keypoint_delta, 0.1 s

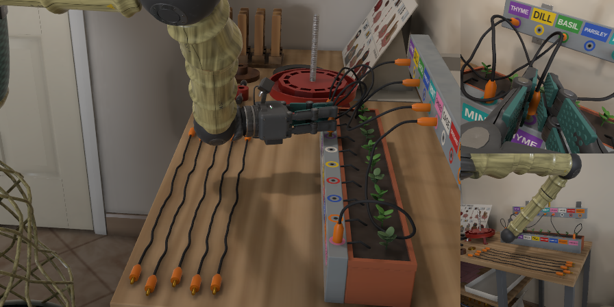R 196 511 1193, 99 0 15, 15 -1 -99, 13. Base. Camera 642, 0 45 89, 100 0 0

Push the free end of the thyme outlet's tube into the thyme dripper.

R500505500502501488498501513 B500500500
